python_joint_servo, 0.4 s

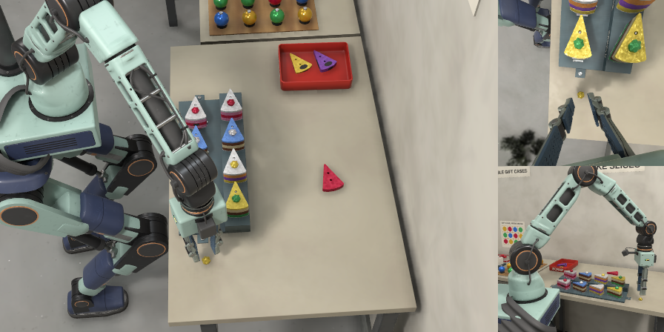R joints 57 32 -4 100 3 48 16, 286 -436 58, 0 0 -100, 98 21 0, 32. Torso joints 223. Base. Camera 248 -1153 1365, 11 56 -82, 98 -21 -2
arm.servo_j([0.992, 0.560, -0.066, 1.738, 0.051, 0.840, 0.283])
arm.gripper.move(0.032)
torso.move(0.223)
base.move(0.000, 0.000, 0.000)

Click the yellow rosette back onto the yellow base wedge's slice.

arm.servo_j([0.990, 0.567, -0.066, 1.743, 0.051, 0.826, 0.284])
